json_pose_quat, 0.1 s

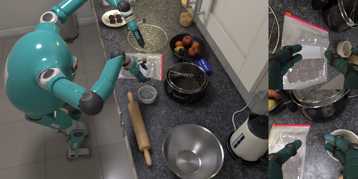R 537 -218 1034, 63 7 -77, -15 -96 -22, 49, tips 0 -34 146, 12 32 147, -12 32 147. L 572 2 1043, 31 -55 -78, -19 -84 51, 48, tips 0 33 146, 12 -32 147, -12 -32 147. Camera 266 -1064 2038, 15 60 -79, 97 -24 0
{"right": {"position": [0.537, -0.218, 1.034], "rotation": [0.078, -0.935, 0.108, -0.329], "gripper": 0.049, "thumb": [0.000, -0.034, 0.146], "index": [0.012, 0.032, 0.147], "middle": [-0.012, 0.032, 0.147]}, "left": {"position": [0.572, 0.002, 1.043], "rotation": [0.281, 0.942, -0.045, 0.178], "gripper": 0.048, "thumb": [0.000, 0.033, 0.146], "index": [0.012, -0.032, 0.147], "middle": [-0.012, -0.032, 0.147]}}

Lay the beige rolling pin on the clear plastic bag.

{"right": {"position": [0.509, -0.276, 1.041], "rotation": [0.069, -0.932, 0.206, -0.290], "gripper": 0.048, "index": [0.012, 0.033, 0.147], "middle": [-0.012, 0.033, 0.147]}, "left": {"position": [0.530, -0.021, 1.054], "rotation": [0.292, 0.946, 0.056, 0.125], "index": [0.012, -0.032, 0.146]}}
